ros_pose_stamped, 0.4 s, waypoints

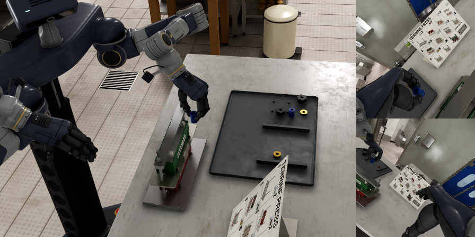R 371 -326 391, 18 8 -98, 91 38 20, 96, tips 15 -12 123, 21 106 124, 4 106 125, -13 107 122, -28 104 102. L 482 70 248, 1 0 -100, -100 4 -1, 13, tips 15 -31 124, 24 -60 125, 6 -57 125, -10 -43 56, -22 -42 51. Base. Camera 1066 -862 1151, -44 63 -64, 86 50 -10
right_pose: {position: {x: 0.3713, y: -0.3260, z: 0.3907}, orientation: {x: 0.552, y: 0.828, z: 0.083, w: 0.054}}
right_gripper: {position: 0.0960}
right_thumb: {thumb_x: 0.0149, thumb_y: -0.0120, thumb_z: 0.1231}
right_index: {index_x: 0.0211, index_y: 0.1057, index_z: 0.1242}
right_middle: {middle_x: 0.0040, middle_y: 0.1063, middle_z: 0.1253}
right_ring: {ring_x: -0.0125, ring_y: 0.1067, ring_z: 0.1216}
right_little: {little_x: -0.0281, little_y: 0.1044, little_z: 0.1022}
left_pose: {position: {x: 0.4820, y: 0.0704, z: 0.2485}, orientation: {x: -0.694, y: 0.720, z: -0.002, w: 0.003}}
left_gripper: {position: 0.0132}
left_thumb: {thumb_x: 0.0151, thumb_y: -0.0305, thumb_z: 0.1242}
left_index: {index_x: 0.0235, index_y: -0.0604, index_z: 0.1253}
left_middle: {middle_x: 0.0065, middle_y: -0.0571, middle_z: 0.1248}
left_ring: {ring_x: -0.0105, ring_y: -0.0433, ring_z: 0.0555}
left_little: {little_x: -0.0222, little_y: -0.0422, little_z: 0.0507}
base: {forward: 0.0000, left: 0.0000, turn_left: 0.000}

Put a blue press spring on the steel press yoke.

right_pose: {position: {x: 0.3712, y: -0.3262, z: 0.3908}, orientation: {x: 0.552, y: 0.828, z: 0.083, w: 0.054}}
left_pose: {position: {x: 0.4626, y: -0.0209, z: 0.2709}, orientation: {x: -0.694, y: 0.720, z: -0.002, w: 0.001}}
left_gripper: {position: 0.0000}
left_thumb: {thumb_x: 0.0157, thumb_y: -0.0391, thumb_z: 0.1221}
left_index: {index_x: 0.0225, index_y: -0.0553, index_z: 0.1233}
left_middle: {middle_x: 0.0057, middle_y: -0.0531, middle_z: 0.1228}
left_ring: {ring_x: -0.0107, ring_y: -0.0436, ring_z: 0.0554}
left_little: {little_x: -0.0215, little_y: -0.0413, little_z: 0.0515}
base: {forward: 0.0001, left: -0.0001, turn_left: 0.000}
